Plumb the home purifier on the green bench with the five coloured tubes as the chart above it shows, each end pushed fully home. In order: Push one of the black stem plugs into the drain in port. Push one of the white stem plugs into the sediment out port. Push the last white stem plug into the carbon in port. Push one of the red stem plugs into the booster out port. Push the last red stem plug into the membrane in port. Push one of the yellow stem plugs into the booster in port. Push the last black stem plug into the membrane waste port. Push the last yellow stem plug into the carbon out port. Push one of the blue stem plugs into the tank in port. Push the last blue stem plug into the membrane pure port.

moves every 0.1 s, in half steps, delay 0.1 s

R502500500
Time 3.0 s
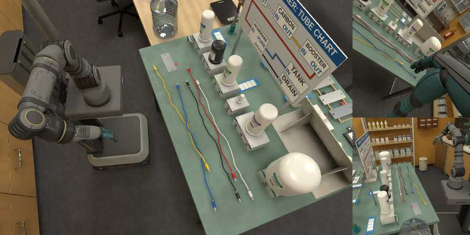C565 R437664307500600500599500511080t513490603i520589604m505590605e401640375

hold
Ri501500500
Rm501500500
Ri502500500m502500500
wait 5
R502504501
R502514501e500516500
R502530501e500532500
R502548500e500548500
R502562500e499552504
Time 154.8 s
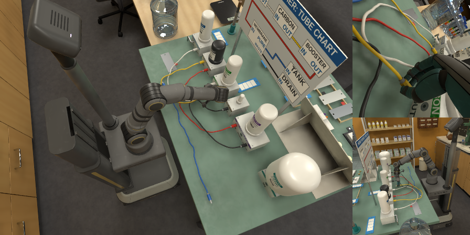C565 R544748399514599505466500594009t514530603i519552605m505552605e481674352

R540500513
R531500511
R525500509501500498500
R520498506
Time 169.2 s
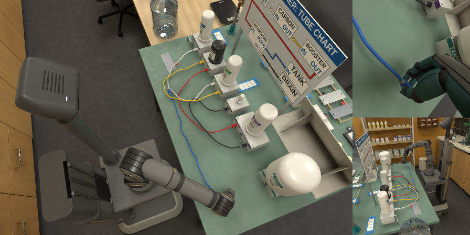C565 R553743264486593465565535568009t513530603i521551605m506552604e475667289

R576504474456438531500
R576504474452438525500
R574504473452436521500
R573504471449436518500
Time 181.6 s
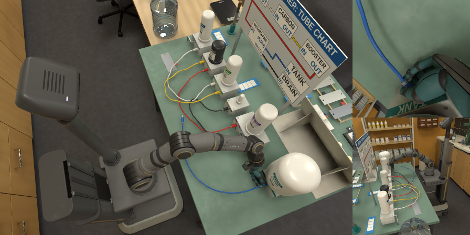C565 R596749283546526415491597524016t513525604i521554605m505555605e505688310

R473476533500502500500t500497500i499503500m501502500
R457468545502506501500i499500500
R443466556509514504500t500501500i500499500
R436470560516526507500
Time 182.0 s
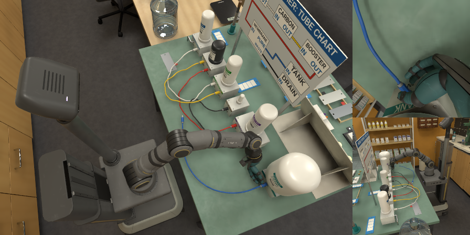C565 R591745289545526414491596525025t513520604i520558605m506558605e500684312

R429480564525542509500
R421486567533556509500
R416488571539566507500
R412488572543572507500
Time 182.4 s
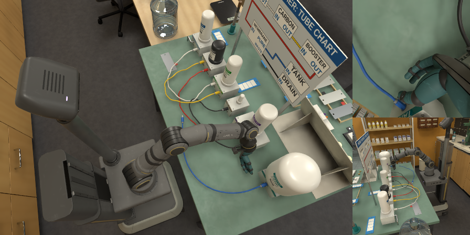C565 R577742300522540411495591540025t513521604i520558605m506558605e497682312

R410490572544572504500
R408490573545572500500
R408490573546572495500
R408488573545572492500
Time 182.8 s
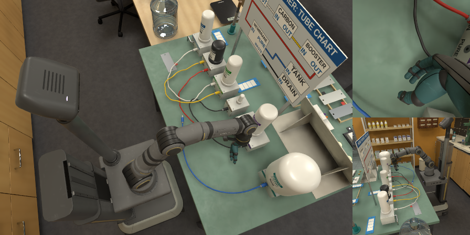C565 R561741313487562422516579560025t513521604i520558605m506558605e491677310

R410490572545572490500
R410490572544570486500
R410490572543570482500
R409490570540570478500
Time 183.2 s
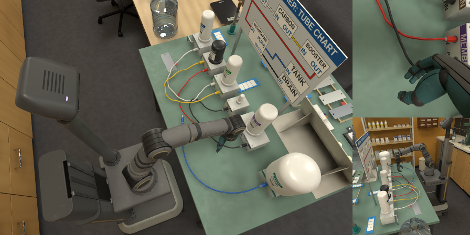C565 R545740326466580451547560565025t513521604i520558605m506558605e477669303

R412490572537568475500
R412492572535568473500
R410492574532566470500
R410492574529566467500
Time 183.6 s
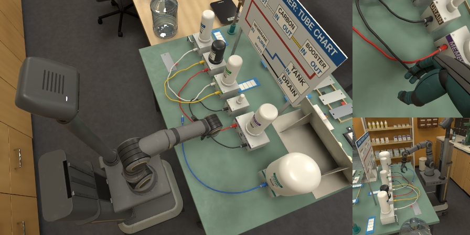C565 R530739339466593483578537550025t513521604i520558605m506558605e460665291

R411492576526566463500
R413494576522564462500
R420500572518560463500e453508490
R429506566515552468500
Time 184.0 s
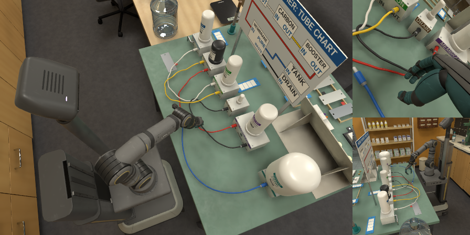C565 R515738353486599506597513520025t513521604i520558605m506558605e448667284

R450518551511540475500
R469526536508528482500
R488528521
R498522511
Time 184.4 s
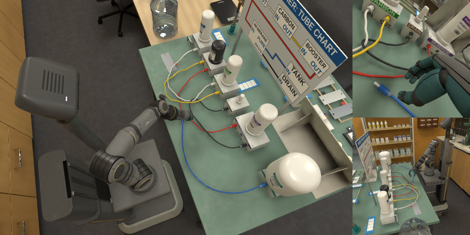C565 R507741361503599513600497498025t513521604i520558605m506558605e447666288

R503514503
hold
hold
hold
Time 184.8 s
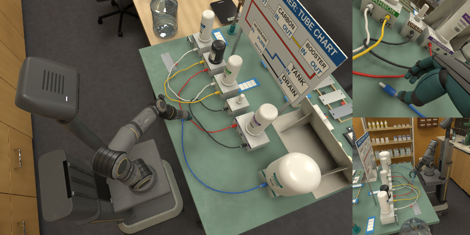C565 R507744362504599514600496497025t513521604i520558605m506558605e448666289

hold
hold
R503498497
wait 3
R502506501
R503514503500502500500
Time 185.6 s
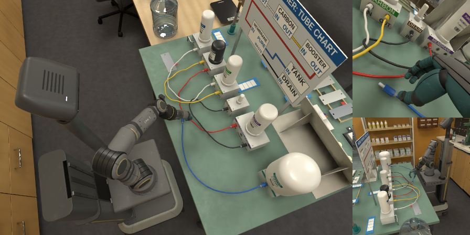C565 R507743362504599514600496497025t513521604i520558605m506558605e448666289

R503528505
R502542508
R501550506
R502552501
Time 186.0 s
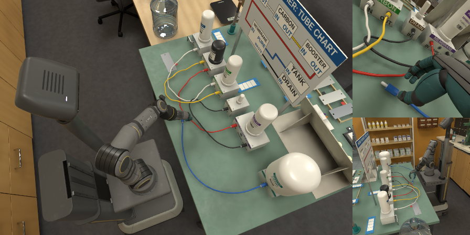C565 R507749363504599514600496496025t513521604i520558605m506558605e452666293

R502542500
R501530498
hold
hold
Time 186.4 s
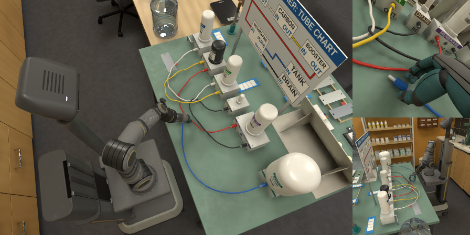C565 R508755363504599514600496496025t513521604i520558605m506558605e455666295

hold
R502500500
hold
Rt500502500i500498500m500498500
R502500500i500499500m500499500
Rt501508498i499497499m500497499
Rt500501500i500500501m500499500
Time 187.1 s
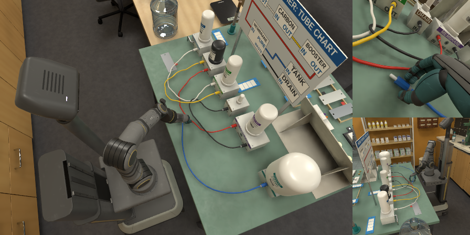C565 R508756363504599514600496496022t513522604i520557605m506557605e456666296

Rt500505499i500498500m500497500
Rt499498501i500500501m500500501
Rt500502500i500498499m500499500
Rt501509498i499494499m499496499
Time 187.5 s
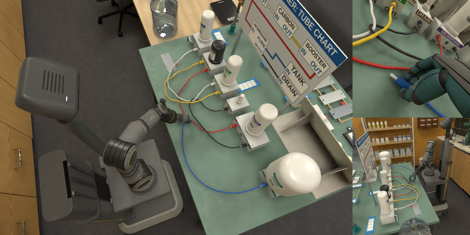C565 R508756364504599514600496496017t513525604i520555605m506555605e456666296

Rt500501500i500498500m500499500
Rt500505499i500497499m500497499
Rt501510497i499493498m500495498
Rt501514494i499492497m500493497
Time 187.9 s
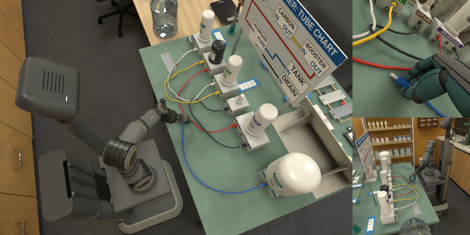C565 R508756364504599514600496496011t513529603i520553605m505553604e456666296

Rt502513495
Rt502514495i499491497m499493498
Rt502513496
hold
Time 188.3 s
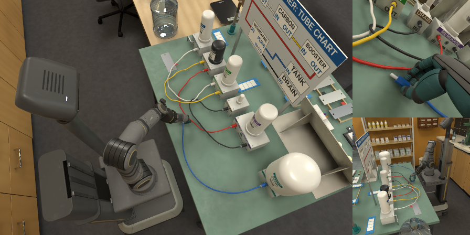C565 R508756364504599514600496496009t513530603i520552605m505551604e456666296

Rt501514495
hold
Rt502517493i499490497m500493497
R501488494t502519492i498489496m500492496
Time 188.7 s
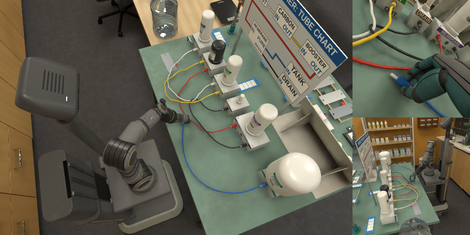C565 R508756364504599514600496496008t513530603i520552605m505551604e456666296

R503474485t502520492i498488496m500491496
R503448470500502500500
R509432459500506500500
R520432452500516500500t502520491m499490496
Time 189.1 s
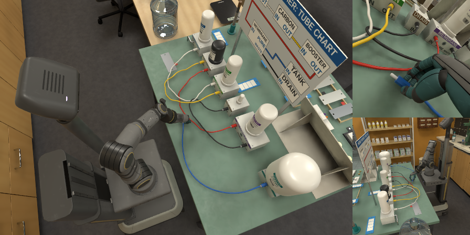C565 R508751361504599514600496495008t513530603i520551605m505551604e449666290

R538448452500530502500
R561470453500548502500
R580486455500562502500
R592496454500574502500
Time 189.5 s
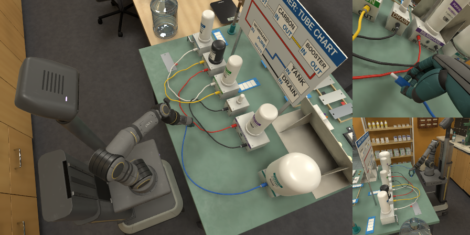C565 R515742353506599513597497477008t513531603i520552605m504550605e448666290

R600500452500578502500
R602500452500580502500
R602500452500580500500
R602500452500580500500
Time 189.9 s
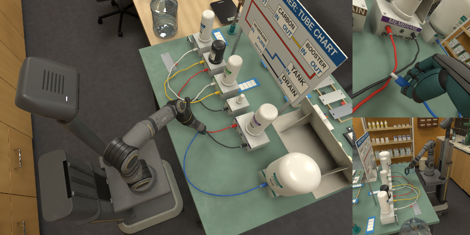C565 R531742345510599510577499436008t513531603i520552605m504550605e463666298

R600500452502580500500
R596506455502574500500
R588512463502566500500
R574520475500550498500
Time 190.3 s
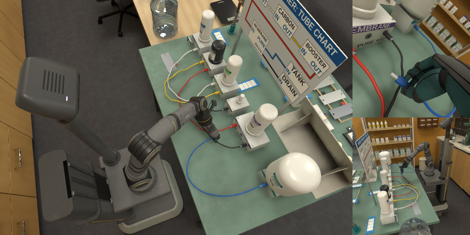C565 R548742337513599506541500409008t513531603i520552605m504550605e480670304

R558526486500534498500
R539526493
R522520499
R510512500
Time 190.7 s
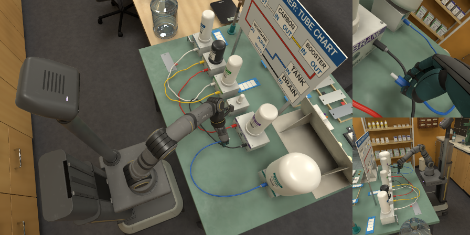C565 R557747335514599503522500402008t513531603i520552605m504550605e489675307

hold
hold
hold
R500498500
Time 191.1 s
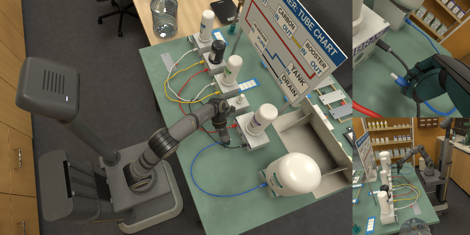C565 R558748335515599503522500403008t513531603i520552605m504550605e489675308

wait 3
R500498500
hold
hold
R511500504500494502500
R525500509499488506500
R545500516499484506500
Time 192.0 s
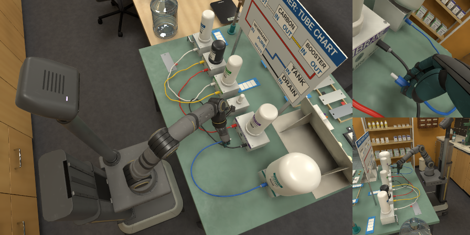C565 R559747335514599503524500403008t513531603i520552605m504550605e490676308

R560500521497484507500
R563500522499488504500
R554500518
R538500514
